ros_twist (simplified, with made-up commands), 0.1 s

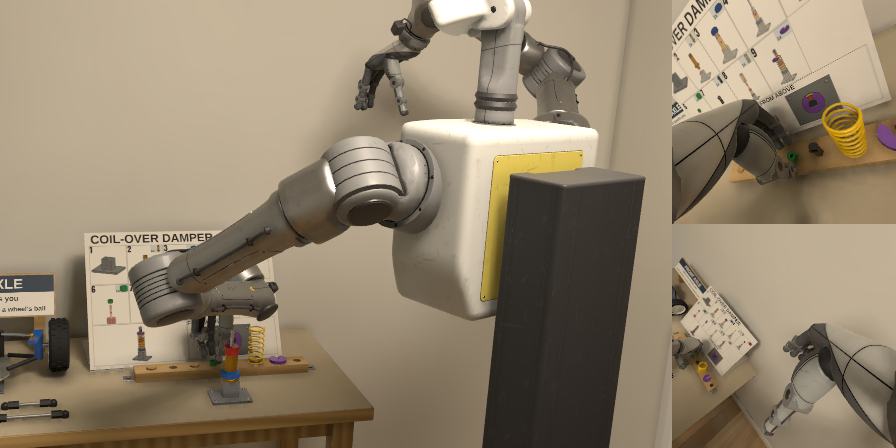R 525 -204 583, 0 0 -100, 100 0 0, 104, tips 9 -10 133, 25 112 135, 7 113 135, -11 113 131. L 675 88 48, 0 0 -100, -100 5 0, 29, tips 15 -28 135, 25 -72 136, 7 -73 135, -11 -43 71. Base. Camera -839 1092 734, 74 -64 -21, -65 -76 6

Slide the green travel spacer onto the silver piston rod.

right_twist: {linear: {x: 0.000, y: 0.000, z: 0.000}, angular: {x: 0.00, y: 0.00, z: 0.00}}
right_gripper: {position: 0.104}
right_thumb: {thumb_x: 0.000, thumb_y: 0.000, thumb_z: 0.000}
right_index: {index_x: 0.000, index_y: 0.000, index_z: 0.000}
right_middle: {middle_x: 0.000, middle_y: 0.000, middle_z: 0.000}
right_ring: {ring_x: 0.000, ring_y: 0.000, ring_z: 0.000}
left_twist: {linear: {x: -0.003, y: 0.001, z: -0.028}, angular: {x: 0.00, y: 0.00, z: 0.00}}
left_gripper: {position: 0.022}
left_thumb: {thumb_x: 0.002, thumb_y: -0.042, thumb_z: -0.011}
left_index: {index_x: 0.000, index_y: 0.019, index_z: -0.001}
left_middle: {middle_x: 0.000, middle_y: 0.013, middle_z: -0.010}
left_ring: {ring_x: 0.000, ring_y: 0.000, ring_z: 0.000}
cmd_vel: {linear: {x: 0.000, y: 0.000}, angular: {z: 0.00}}
